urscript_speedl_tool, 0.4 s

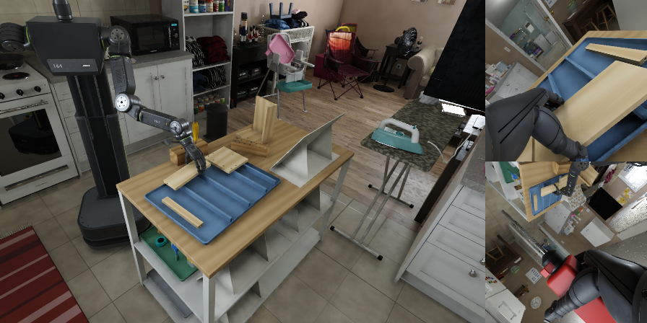R -921 249 870, 33 4 -94, 94 10 34, 31, tips 13 -3 105, 21 44 100, 4 38 100, -12 40 99, -24 48 90. L -174 782 1050, 1 100 0, -78 0 63, 74, tips 14 1 105, 17 -85 105, 2 -85 105, -11 -85 102, -23 -80 89. Base. Camera 1646, 4 57 82, 100 -7 0

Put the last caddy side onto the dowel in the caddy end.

speedl(in_tool([0.000, 0.000, 0.000, 0.00, 0.00, 0.00]), a=5) # right
rq_move(203) # right
set_thumb([0.000, 0.000, 0.000]) # right
set_index([0.000, 0.000, 0.000]) # right
set_middle([0.000, 0.000, 0.000]) # right
set_ring([0.000, 0.000, 0.000]) # right
set_little([0.000, 0.000, 0.000]) # right
speedl(in_tool([-0.001, 0.001, -0.118, 0.00, 0.00, 0.00]), a=5) # left
rq_move(69) # left
set_thumb([0.000, 0.000, 0.000]) # left
set_index([0.000, 0.000, 0.000]) # left
set_middle([0.000, 0.000, 0.000]) # left
set_ring([0.000, 0.000, 0.000]) # left
set_little([0.000, 0.000, 0.000]) # left
set_base([0.000, 0.000, 0.000])
